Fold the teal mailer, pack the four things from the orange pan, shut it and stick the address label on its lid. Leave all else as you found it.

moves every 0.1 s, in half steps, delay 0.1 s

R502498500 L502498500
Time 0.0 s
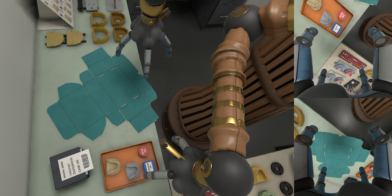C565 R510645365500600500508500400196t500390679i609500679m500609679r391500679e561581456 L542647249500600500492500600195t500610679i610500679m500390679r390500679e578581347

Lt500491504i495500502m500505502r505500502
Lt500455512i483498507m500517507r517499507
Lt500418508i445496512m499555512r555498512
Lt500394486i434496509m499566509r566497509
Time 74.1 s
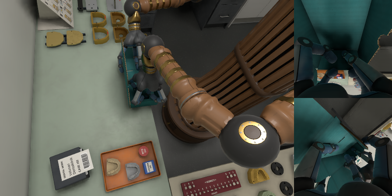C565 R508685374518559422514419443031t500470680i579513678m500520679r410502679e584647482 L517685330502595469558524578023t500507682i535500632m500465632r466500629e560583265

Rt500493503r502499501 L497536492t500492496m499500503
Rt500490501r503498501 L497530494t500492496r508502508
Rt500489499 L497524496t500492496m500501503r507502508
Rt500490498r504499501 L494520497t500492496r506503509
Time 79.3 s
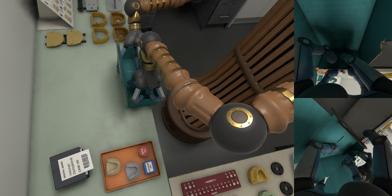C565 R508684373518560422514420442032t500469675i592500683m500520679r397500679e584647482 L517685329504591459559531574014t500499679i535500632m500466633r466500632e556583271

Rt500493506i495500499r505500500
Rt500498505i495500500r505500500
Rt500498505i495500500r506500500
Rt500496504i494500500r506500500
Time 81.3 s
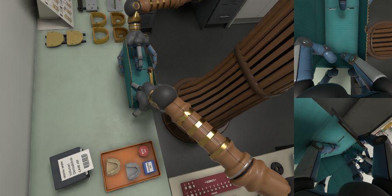C565 R508684373518560422513420442034t500466678i574500679m500520679r415502679e584647482 L516685330487590542558472576015t500500678i535500632m500466633r465500634e604602235

L502514498480500498500r500500499
L500500498470500496500r501500497
L500500498468500494500t500499500
L500500498468500494500
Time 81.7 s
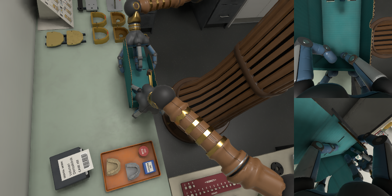C565 R508684373518560422513420442034t500466678i574500679m500520679r415502679e584647482 L516688329490596526558484580016t500501679i535500632m500466633r465500632e594597237

L502498498470500494500
L502500500470500494500e438470533
L500502500472500497500t500498499
L500506500478502497500
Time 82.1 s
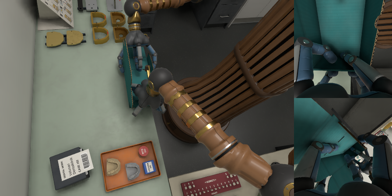C565 R508684373518560422513420442034t500466678i574500679m500520679r415502679e584647482 L517689328493600505557499582017t500502680i535500632m499466633r465500632e582591244

L502512498486502496500t500497498m501500499
L502512498t500496498
hold
L502510498498500500500t500495498
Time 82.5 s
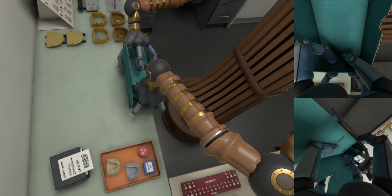C565 R508684373518560422513420442034t500466678i574500679m500520679r415502679e584647482 L517689327495600500558503581018t500502680i535500632m499465631r465499632e579590246

Lt500495497m503501501r501501501
Lt500496498
L502506500506500501500t500497498m503502501r501502501
L502506500516500502500t500495497
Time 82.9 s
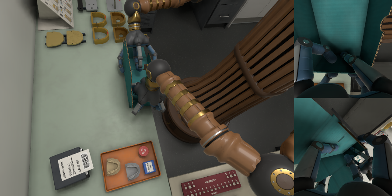C565 R508684373518560422513420442034t500466678i574500679m500520679r415502679e584647482 L517690328494600501558503582018t500502680i535500632m499464631r465499632e580591245

L502502500520500502500t500495497m503502501e537516476
L502498502520502504500t500494497
L500486502514502504500t500495497
L500472502504500500500r500499499
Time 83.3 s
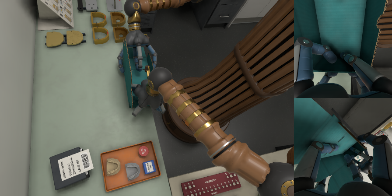C565 R508684373518560422513420442034t500466678i574500679m500520679r415502679e584648482 L517689328492599515558493581014t500500679i535500632m502466632r466501633e588593240

L500474502492500499500m499500500e475474507
L500484502480500496500m498499500
L500492502476500495500
L500494502474500495500
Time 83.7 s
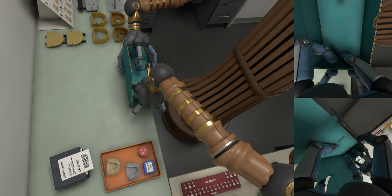C565 R508684373518559422513419442034t500467678i574500679m500520679r415503679e585648482 L516685328493600506558499582015t500500679i535500632m500466633r466500632e580588244

L502496502474500495500m500500499
L502500502474500495500
L500502504472500495500m502502498r501501500
L500504504472500495500t500493496e445486558
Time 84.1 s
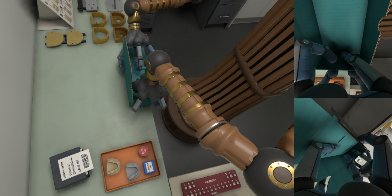C565 R508684373518559421513419442034t500467678i574500679m500520679r415503679e585648482 L516685328496599489558511581020t500503680i534500632m497463634r463498633e570585252

L502508504472500495500t500491495i500500501
L502512504475500493500m504505496r504504498
L502516504481500494500t500489494r505504497
L502520502t500488493m508506495r508505495
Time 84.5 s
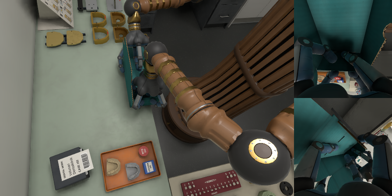C565 R508684373518560422513420442034t500466679i574500679m500520679r415503679e584647482 L516686328499597474558522578024t500505681i534500632m493461637r459496635e564584260

L504518502t500487493m509507493r510505494
Lt500486492m510507492
Lt500485492m511508492r511506493
Lt500484491m512508491r512507492
Lm513509490r512508492
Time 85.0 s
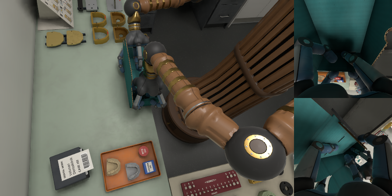C565 R508684373518560422513420442034t500467678i574500679m500520679r415503679e584647482 L516687328498597474558522578025t500504681i534500632m492460637r459495636e564585259

L502510502500500498500t500483490m514509489r513509491e495500505
L502510502512500499500i500500499m514511488r514509490
L502510500520500500500t500482489m514510488r514510490
L504510500524500503500m513510488
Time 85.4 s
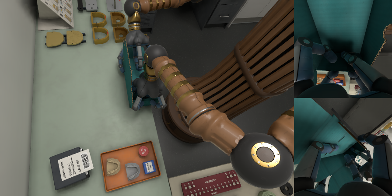C565 R508684373518560422513420442034t500467678i574500679m500520679r415503679e584648482 L516687328497599486557514581022t500503680i534500632m496461634r462496633e572586251

L504510502526502503500t500483489m513510488r512510491e547520461
L502510502526502503500m512510488r510510492e548520465
L502508504526500503500m510510489e552526470
L502504504528500503500r507508495e553530474
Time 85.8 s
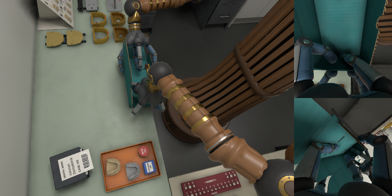C565 R508684373518560422513420442034t500466678i574500679m500520679r415503679e585647482 L516688328492599512558495581014t500500678i534500632m505466627r469502628e587592240

L501498506532500506500t500486491m505506494r506505495
L501490508534500506500m502505497r505502497
L499478508522500505500m499502498r499501500
L497466506m495497507r497500505e501488494
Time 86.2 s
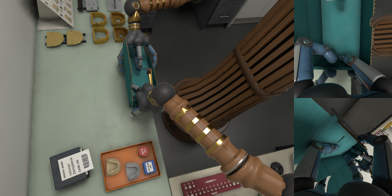C565 R508684373518559422513420442034t500466678i574500679m500520679r415503679e585648482 L517686330488592537558476578000t500492674i534500632m510473620r475507623e601599235

L497470508486500498500m493495509r496499504e461464503
L497484508470500494500t500496497m494494509r496498504e431456520
L499494508464500494500t500497498m495495506r495496505e422458533
L499500506464500494500t500498499r495495505e423462539
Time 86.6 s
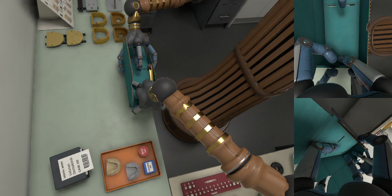C565 R508684373518559422513420442034t500466679i574500679m500520679r416503679e585647482 L516682331490596526558485580001t500489672i534500632m503468629r470505628e589591238

L500504504466500494500t500499500i500500501m498498502
L500504500470500494500t500505503r498498502
L502504498472500495500t500506504r499499501
L502506498472500495500t500507504
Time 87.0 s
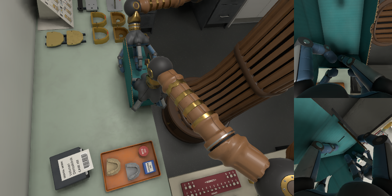C565 R508684373518560422513420442034t500466678i574500679m500520679r416503679e584647482 L516683330494600503558501582007t500493675i534500632m500466632r466500632e576585247

L502506498474500495500t500503502e448480546
L502504498474500497500t500502501
L502502498476500497500t500502501
L502504498480500496500t500502501
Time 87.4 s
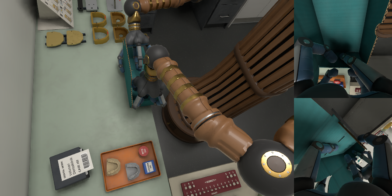C565 R508684373518560422513420442034t500467678i574500679m500520679r416503679e584647482 L516684329497599483558515580012t500498678i534500632m500466632r466500632e566582256

L502504496482500496500t500503501
L503502494484500496500
L503502494488500497500
Lt500502501
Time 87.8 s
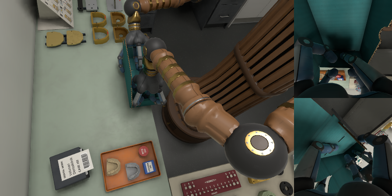C565 R508684373518560422513420442034t500467678i574500679m500520679r416503679e584647482 L516684329500596472558523578015t500500678i534500632m500466632r466500632e561581262

Lt500501501i500500499
hold
hold
L502510496i501499500
L502518496
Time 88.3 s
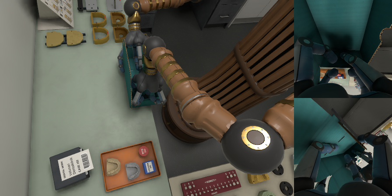C565 R508684373518560422513420442034t500467678i574500679m500520679r416503679e584647482 L516684329500596470559524577015t500500679i534500631m500466632r466500632e561581262

L502522496
L500524496m501500500e500508504
L500522496r500501503
Lr500501503
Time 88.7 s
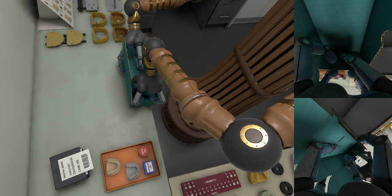C565 R508684373518560422514420442034t500466678i574500679m500520679r416503679e584647482 L516686329500595470559525577016t500500679i535500632m500465630r465499628e561582263

Lm501501502
Li500500501m501501503r501502504
L502520496
L502520498t500500499r501502505
L500520502502500498500m502501504r501502506
L500520504504500498500t500499500
L501520506t500499500i500501500r501502507
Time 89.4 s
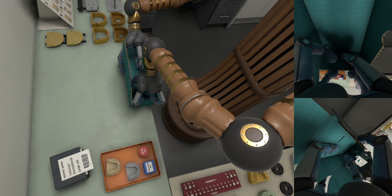C565 R508684373518560422514420442034t500467678i574500679m500520679r416503679e584647482 L516686329500595470559524577017t500501679i534500632m499465630r465499627e561582263

L501520506504498500500t500498500m502502505r501503508
Lr501503508
Lt500499499m502502505r501503509
Lt500497498i500499499m503501505r501503510
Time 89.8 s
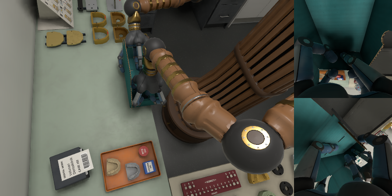C565 R508684373518560422514420442034t500466678i574500679m500520679r416503679e584647482 L516686329499596471558524578015t500500679i534501632m499465631r465499628e561582263

Lt500498499
L499518506t500499499r501504510
L500512504500500500500r501504511
L500506504m503501504r500504511
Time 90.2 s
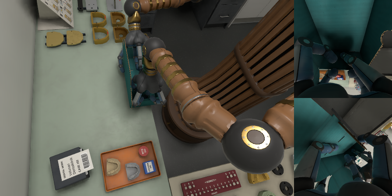C565 R508684373518560422514420442034t500466678i574500679m500520679r416503679e584647482 L516685329500596471558524578015t500501679i534500632m500466633r466499630e561582263

L500504504500500500500i501499500r500504511
L502510502500500500500m502500502r499504509
L502516502i501499501m501499502
L500522502m500499502
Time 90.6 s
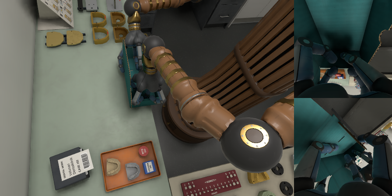C565 R508684373518560422513420442034t500466678i574500679m500520679r416504679e584647482 L516684329500595470559524577014t500500678i534500631m502467636r467500635e560581263

L500528502m499499501r498504507
L502532502t500499500m499499500
L502536500m499499500r498504507
Lm499499499r498504507
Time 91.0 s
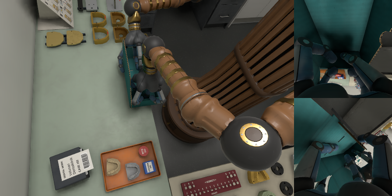C565 R508684373518560422514420442034t500466678i574500679m500520679r415503679e584647482 L516685329500595469559524577014t500500678i535499632m501466635r466500633e560582264

Lm499499499
Lm499500499
Lt500501500i500501500
Rt500502501i510500500r492500500 Lr499505509
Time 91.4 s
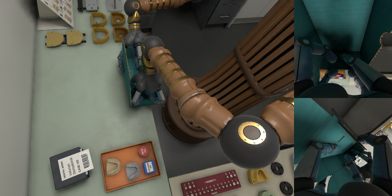C565 R508684373518560422513420442034t500466678i574500679m500520679r415503679e584647482 L516686329501595469559524577014t500499678i535500632m500465632r465500631e560582265

Rt500503501i513500500r489500499 L502528500
Rt500504501i516500499r485500498 Lr500505510e504508498
Rt500501501i510500500r490500499 Lt500501501m501500500
Rt500497500i506500500r494500500
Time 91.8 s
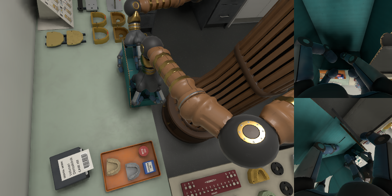C565 R508685374518559422514420442029t500472679i589500679m500520679r401504678e584647482 L516686329502595469559524577015t500500679i535501632m499465632r464500631e559582265

Rt500493500i504500501r496500501 Li500499500r501505511
Rt500490499i504500500r496500500 Lt500499500
Rt500487500i504500501r495500500
Rt500486501i505500500r494500499 Lt500500499
